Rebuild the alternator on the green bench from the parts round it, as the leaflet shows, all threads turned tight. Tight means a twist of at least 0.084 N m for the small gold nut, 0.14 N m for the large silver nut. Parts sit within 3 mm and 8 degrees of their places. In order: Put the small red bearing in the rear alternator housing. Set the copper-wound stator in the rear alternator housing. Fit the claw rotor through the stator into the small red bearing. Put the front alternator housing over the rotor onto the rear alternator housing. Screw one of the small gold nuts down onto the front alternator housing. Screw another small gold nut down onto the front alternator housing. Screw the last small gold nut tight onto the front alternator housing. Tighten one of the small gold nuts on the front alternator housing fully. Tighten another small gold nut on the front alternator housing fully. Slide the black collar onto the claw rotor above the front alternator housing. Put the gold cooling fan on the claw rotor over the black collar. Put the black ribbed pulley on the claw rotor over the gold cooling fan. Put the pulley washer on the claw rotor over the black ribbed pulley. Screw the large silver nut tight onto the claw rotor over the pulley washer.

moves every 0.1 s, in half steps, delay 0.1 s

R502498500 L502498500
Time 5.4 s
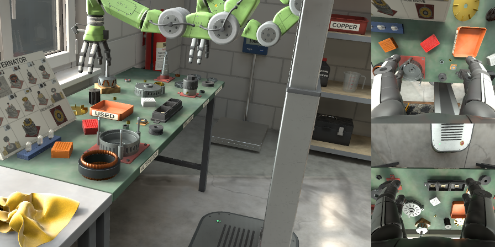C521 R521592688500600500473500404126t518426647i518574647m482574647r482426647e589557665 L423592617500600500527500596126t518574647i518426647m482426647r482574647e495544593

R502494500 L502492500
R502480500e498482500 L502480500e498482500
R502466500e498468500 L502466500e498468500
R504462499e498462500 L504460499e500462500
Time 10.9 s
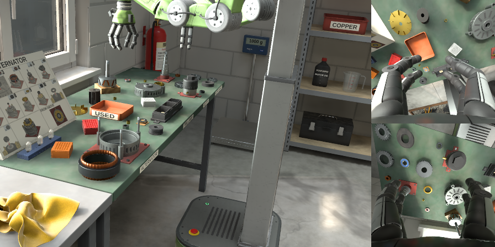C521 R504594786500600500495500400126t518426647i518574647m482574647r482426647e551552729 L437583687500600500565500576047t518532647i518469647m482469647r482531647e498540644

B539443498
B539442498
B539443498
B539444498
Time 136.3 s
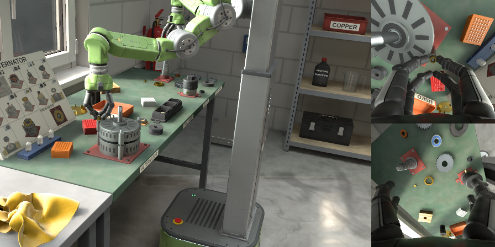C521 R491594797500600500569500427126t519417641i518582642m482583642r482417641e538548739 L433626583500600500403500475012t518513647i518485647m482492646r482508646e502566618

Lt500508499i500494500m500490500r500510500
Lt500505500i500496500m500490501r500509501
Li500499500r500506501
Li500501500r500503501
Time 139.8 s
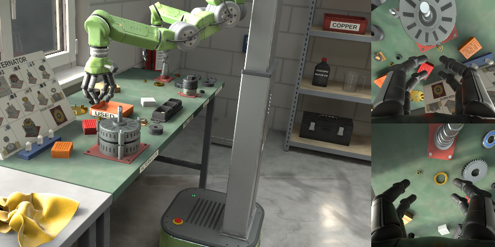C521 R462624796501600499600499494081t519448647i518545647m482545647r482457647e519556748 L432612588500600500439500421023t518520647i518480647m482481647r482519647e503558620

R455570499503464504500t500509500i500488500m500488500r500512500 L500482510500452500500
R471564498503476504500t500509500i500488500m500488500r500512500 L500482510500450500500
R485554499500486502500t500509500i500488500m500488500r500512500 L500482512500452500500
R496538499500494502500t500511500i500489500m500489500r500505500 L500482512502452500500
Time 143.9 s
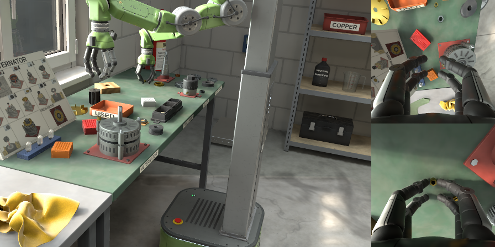C521 R454651796500600500596500528012t519486647i518514647m482515646r482484646e512560752 L431594601500600499589500454023t518520647i518480647m482481647r482519647e503546623

Rt500501500i500499500m500495500r500504500
Rt500500499i500500499m500495500r500504500
Rm500495500r500504500
R502500500m500495500r500505500
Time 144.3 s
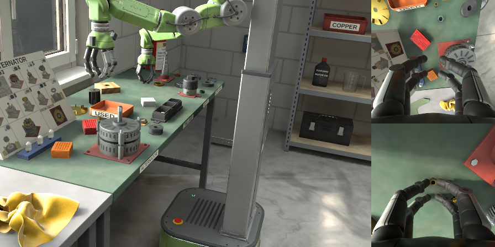C521 R454651796500600500596500528012t519487647i518514647m482509647r482489646e512560752 L431594601500600499589500454023t518520647i518480647m482481647r482519647e503546623

Rm500496500
Rr500505500
Rt500502499i500497499m500497499r500502499
Rt500506498i500491497m500491496r500508496
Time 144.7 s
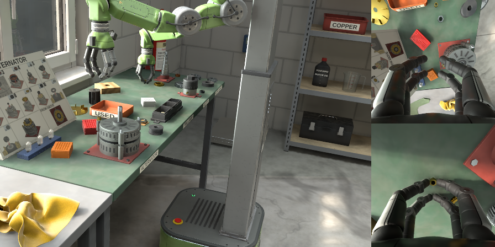C521 R454651796500600500596500528012t519487646i518514647m482506647r482492647e512560752 L431594601500600499589500454023t518520647i518480647m482481647r482519647e503546623

Rt500510496i500485494m500485492r500514493
R502498500t500511495i500484493m500484491r500516492
R502492500i500484493
R502484498
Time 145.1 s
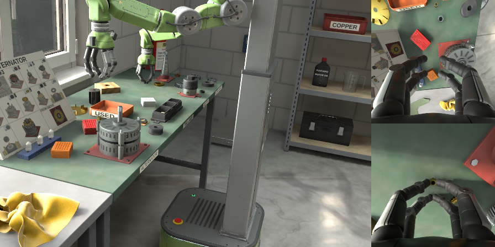C521 R454651796500600500596500528008t519488646i518512646m482504646r482493646e512560752 L431594601500600499589499454023t518520647i518480647m482481647r482519647e503546623

R503470493498496500500m500485492
R504454487498492500500t500510496
R504446471500484500500
R506446450500472500500
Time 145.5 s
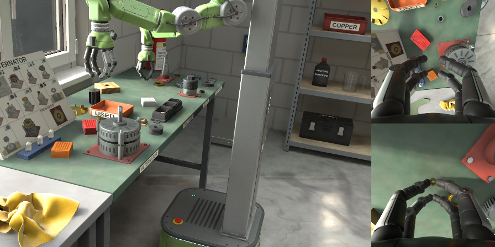C521 R455643794500600500595500532008t519489646i518512646m482504646r482493646e516560748 L431594601500600499589499454023t518520647i518480647m482481647r482519647e503546623

R510456427500460500500
R510468406500450500500
R510478396500444498500
R510484396500444498500
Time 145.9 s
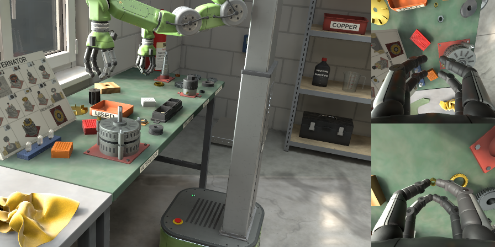C521 R456635777499600501579500561008t519489646i518512646m482504646r482493646e524560737 L431594601500600499589499454023t518520647i518480647m482481647r482519647e503546623

R510488406498448498500
R510490420498454498500
R507494444498468500500
R505496464498480500500
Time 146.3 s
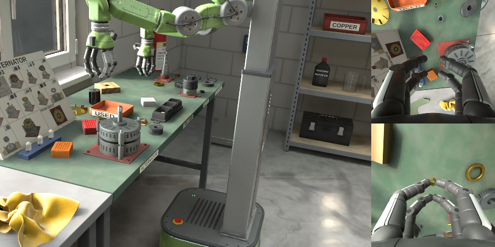C521 R458632757500600500552500585008t519489646i518512646m482504646r482493646e530560730 L431595601500600499589499454023t518520647i518480647m482481647r482519647e503546623

R503496483
hold
hold
hold
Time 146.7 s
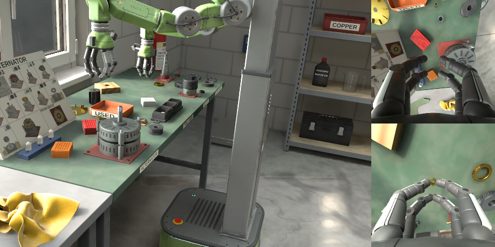C521 R458631754500600500547500588008t519489646i518512646m482504646r482493646e531560729 L431595601500600500589499454023t518520647i518480647m482481647r482519647e503546623

hold
B499504500
B496510500
B493517500
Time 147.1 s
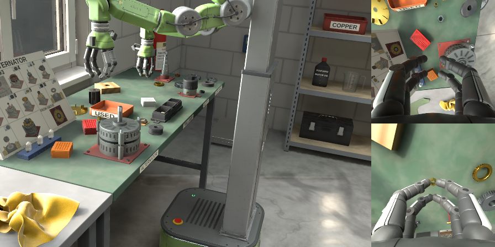C521 R458632754500600499547501588008t519489646i518512646m482504646r482493646e531560727 L431594600500600499589499454023t518520647i518480647m482481647r482519647e503546621

B490523499
B487530499
B485537500
B483542500
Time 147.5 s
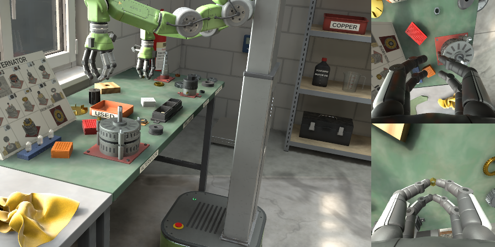C521 R459632741500600499547501588008t519489646i518512646m482504646r482493646e532560714 L432594588500600499589499454023t518520647i518480647m482481647r482519647e505546607

B481546499
B479550499
B477554499
B476557499
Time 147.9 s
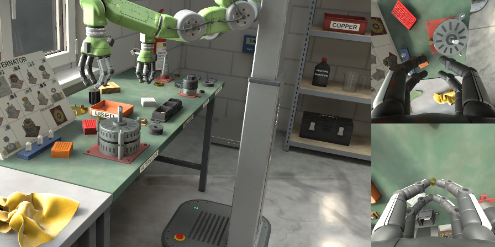C521 R461632719500600499548501588008t519489646i518512646m482504646r482493646e534560690 L434594565500600499589499454023t518520647i518480647m482481647r482519647e507546583

B475560499
B475562499
B474563499
B474562500
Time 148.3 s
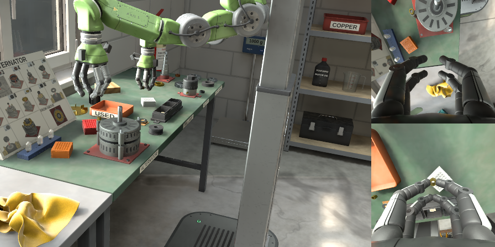C521 R464632690500600500548500588008t519489646i518512646m482504646r482493646e537560661 L436594536500600499589500454023t518520647i518480647m482481647r482519647e509546554

B474562500
R502500502 B475561499
B476558499
B477555499
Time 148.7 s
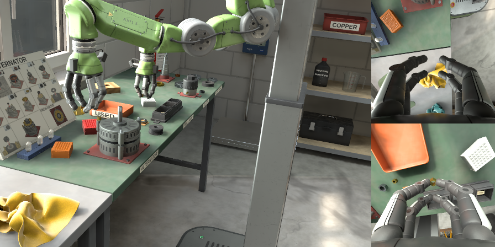C521 R467632660500600500548500588008t519489646i518512646m482504646r482493646e539560632 L438595507500600500589500454023t518520647i518480647m482481647r482519647e511546525

B479552499
B481548499
B482542499
B484537500
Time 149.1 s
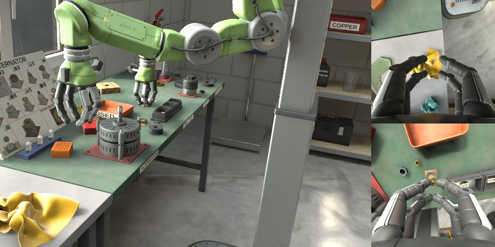C521 R469631636500600500548500588008t519489646i518512646m482504646r482493646e541560609 L440595483500600500588500453023t518520647i518480647m482481647r482519647e513546502

B487531500
B490525500
B493519499
B495512500
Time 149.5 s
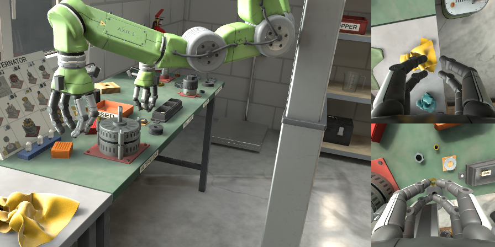C521 R470631622500600500548500588008t519489646i518512646m482504646r482493646e542560596 L441595469500600500588500453023t518520647i518480647m482481647r482519647e514546490

hold
hold
hold
hold
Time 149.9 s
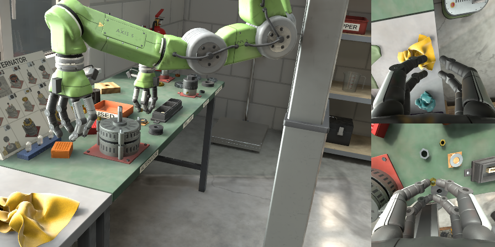C521 R470632621500600500548500588008t519489646i518512646m482504646r482493646e542560595 L441595467500600500588500453023t518520647i518480647m482481647r482519647e514546489

hold
hold
R502492487500492500500
R503486477502482500500
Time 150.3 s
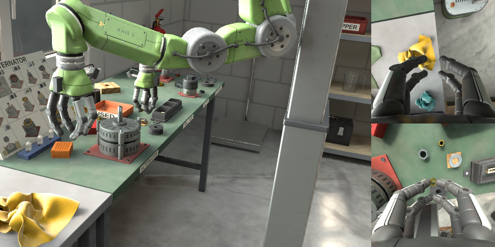C521 R470632620500600500548500588008t519489646i518512646m482504646r482493646e543560595 L441595467500600500588500453023t518520647i518480647m482481647r482519647e514546489

R504474460502468500500
R505466442500456500500
R506458427498444500500
R508458417498436500500
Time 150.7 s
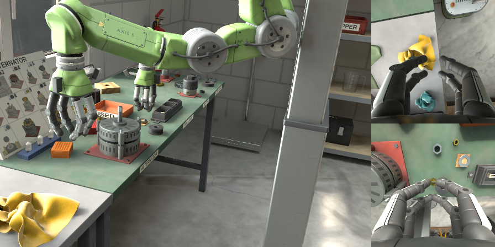C521 R471625610500600501522499598008t519489646i518512646m482504646r482493646e546557591 L441594467500600499588499453023t518520647i518480647m482481647r482519647e514546489

R505466422500438500500
R505476434500446500500
R504486450498462498500
R502494471498476498500
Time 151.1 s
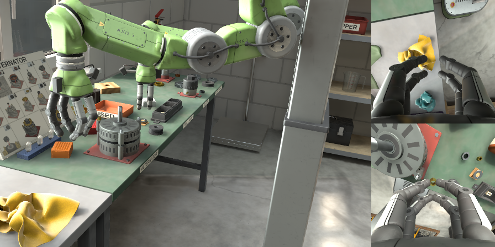C521 R471619594499600501478499598008t519489646i518512646m482504646r482493646e549555588 L441595467500600500588500453023t518520647i518480647m482481647r482519647e514546489

R502500487
R504500497498498500500
hold
hold
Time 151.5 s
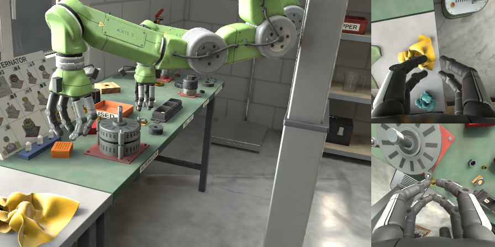C521 R472619591500600500471500596008t519489646i518512646m482504646r482493646e549555588 L441595467500600500588499453023t518520647i518480647m482481647r482519647e514546489

hold
hold
R500498502
hold
hold
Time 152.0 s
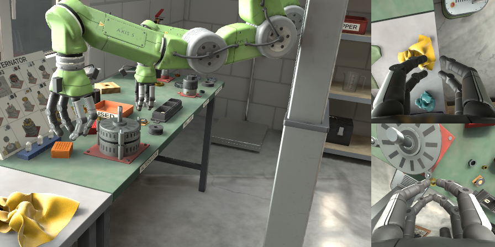C521 R471618591500600500471500596008t519489646i518512646m482504646r482493646e549555588 L441595467500600500588500453023t518520647i518480647m482481647r482519647e514546489

hold
R503502495
R504506491502500500500
R506510489
R505514487
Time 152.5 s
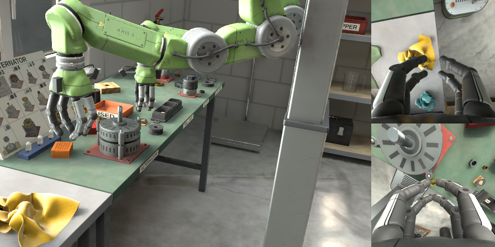C521 R472619590500600501471500596008t519489646i518512646m482504646r482493646e549555588 L441595467500600500588500453023t518520647i518480647m482481647r482519647e514546489

R504518489
R505518493
R504516497
R502514500
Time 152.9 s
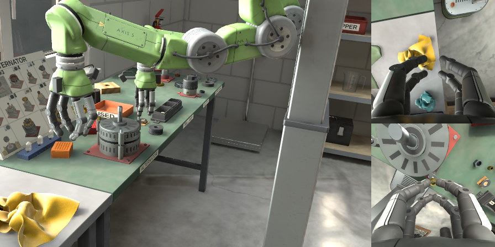C521 R472624588500600501471500596008t519489646i518512646m482504646r482493646e549557588 L441595467500600500588500453023t518520647i518480647m482481647r482519647e514546489

R502510502
R502506500500504502500
R501502496500528502500
R502498491498556500500
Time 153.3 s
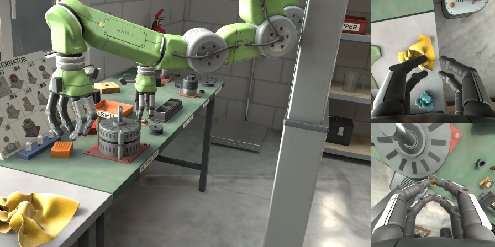C521 R472626588500600501475499597008t519488646i518512646m482504646r482493646e549558588 L441595467500600500588500453023t518520647i518480647m482481647r482519647e514546489

R502498487498584500500
R499500486500604500500
R495500485500612500500
R493500487500612500500
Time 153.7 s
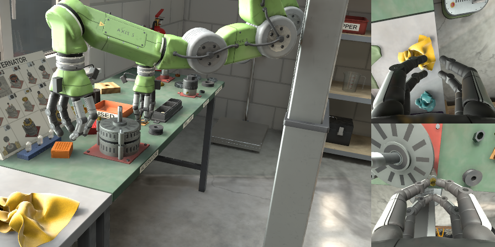C521 R472626585500600500541500591008t519488646i518512646m482504646r482493646e549561587 L441595467500600500588500453023t518520647i518480647m482481647r482519647e514546489

R490500490500612500500
R488500492500612500500
R487500496500612500500e483506497
R485500499500612500500e482502500
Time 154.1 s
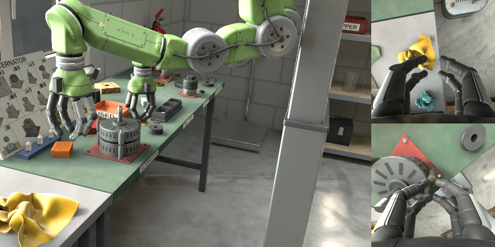C521 R469626582500600500596500529008t518488646i518512646m482504646r482493646e545563587 L441595467500600500588500453023t518520647i518480647m482481647r482519647e514546489

R486500503500612500500
R487500507498614500500
R488500511498614500500
R490498512500612500500
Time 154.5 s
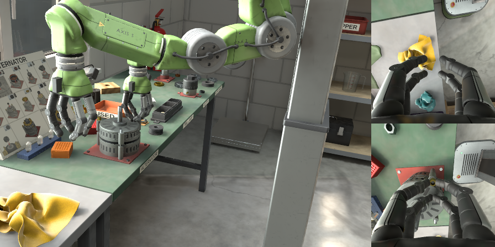C521 R465626583500600499584500446008t518488646i518512646m482504646r482493646e542566587 L441595467500600500588500453023t518520647i518480647m482481647r482519647e514546489

R495500515500612500500
R497500517500614500500
R500500518500614500500
R504500518500612500500
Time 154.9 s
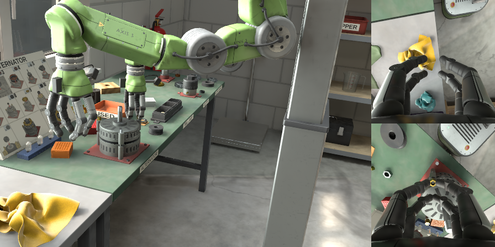C521 R463626586500600500515500401008t518488646i518512646m482504646r482493646e540568587 L441595467500600500588499453023t518520647i518480647m482481647r482519647e514546489

R507500517500612500500
R511500516500612500500
R515500513498614500500
R516500511498614500500
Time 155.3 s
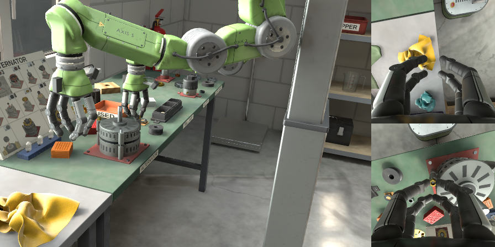C521 R464626589500600500435500424008t518488646i518512646m482504646r482493646e542571588 L441595467500600500588499453023t518520647i518480647m482481647r482519647e514546489

R520500508500612500500
R519500504500608500500e512506500
R516500501500592500500
R514500499500572500500
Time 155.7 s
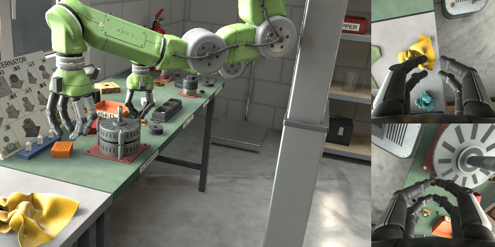C521 R468626591499600500400499497008t518489646i518512646m482504646r482493646e545573588 L441594467500600500588499453023t518520647i518480647m482481647r482519647e514546489

R508500498500540500500
hold
R502498500
R502498500500500500500
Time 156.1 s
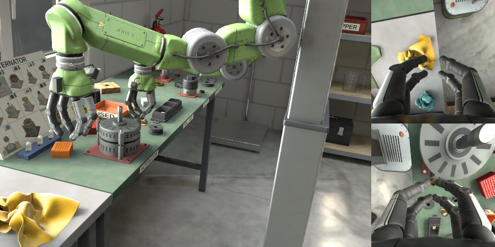C521 R469626591499600500403499522008t518489646i518512646m482504646r482493646e546574588 L441595467500600500588500453023t518520647i518480647m482481647r482519647e514546489

hold
Rt500508497i499488496m500488495r500512495
R502500500500498500500t500503499i500496499m500496499r500504499
Rt500499500i500501500m500501500r500499500
R502500500500496500500t500499500i500501500r500499500
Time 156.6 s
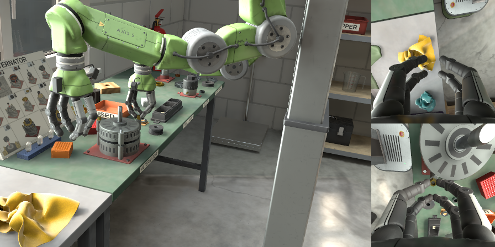C521 R469626591500600500402500522010t518488646i518514647m482505647r482492647e546574588 L441594467500600500588500453023t518520647i518480647m482481647r482519647e514546489

R500500500500486500500t500498499i500502499m500502499r500498499
R494500501500458500500t500497500r500498500
R490498502500426500500t500494500i500505500m500507500r500493500
R487498498500404500500i500507500m500512500r500490500
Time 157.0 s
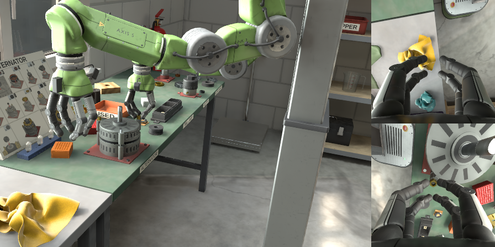C521 R467626591500600500401500490016t518484646i518516646m482508646r482489646e544573588 L441595467500600500588500453023t518520647i518480647m482481647r482519647e514546489

R487498495500394500500i500505501m500511501
R488498492500392502500i500502500
R490498490500390500500i500499500
R493498487500390500500m500502500
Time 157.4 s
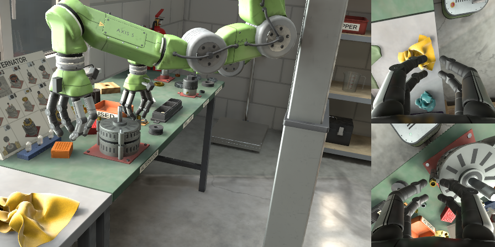C521 R464626589500600500440500420024t518481646i518521646m482518647r482481646e541571588 L441595467500600500588500453023t518520647i518480647m482481647r482519647e514546489

R495498487500390500500i500499500
R499500486500390500500
R501498484498390500500
R507500484500390500500
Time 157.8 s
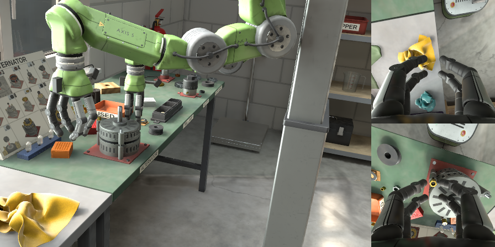C521 R463626586500600499519499402023t518481646i518520646m482519646r482481646e540568587 L441595467500600500588500453023t518520647i518480647m482481647r482519647e514546489

R509500486500388502500
R512498487500388500500
R514498489500390500500
R517500493500390500500
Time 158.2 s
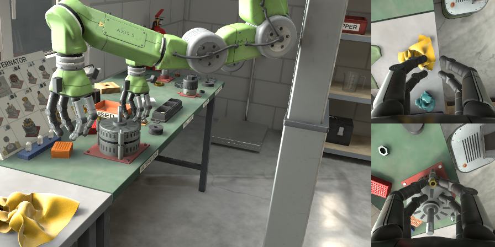C521 R465626583500600500586500449023t518481646i518520646m482519646r482481646e542567587 L441595467500600500588500453023t518520647i518480647m482481647r482519647e514546489

R520500496500388500500
R518498500500390500500
R519498502500390500500
R518500507500390500500
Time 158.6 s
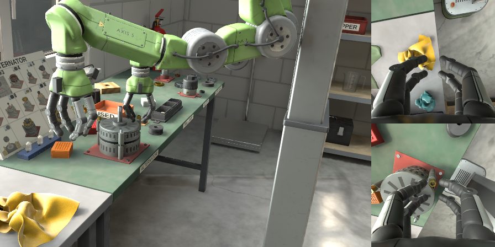C521 R469626582501600500595499531023t518481646i518520646m482519646r482481646e546564587 L441595467500600500588499453023t518520647i518480647m482481647r482519647e514546489

R516500509500390500500
R513500512500388500500
R511498514500390500500
R507498517500390500500
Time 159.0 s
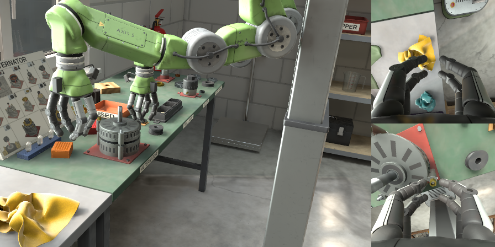C521 R472626585500600501540499591023t518481646i518520646m482519646r482481646e549562587 L441595467500600500588500453023t518520647i518480647m482481647r482519647e514546489

R506500517500392500500
R503500514500408500500
R502500510500430500500
R501498506500460500500
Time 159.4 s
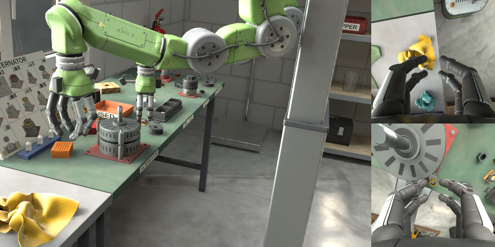C521 R472626588500600501473499596023t518481646i518520646m482519646r482481646e549560588 L441595467500600500588500453023t518520647i518480647m482481647r482519647e514546489

R501498504500486500500
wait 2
Rt500502500i500498500m500498500r500501500
Rt500504500i500496500m500495500r500504500
Ri500496500
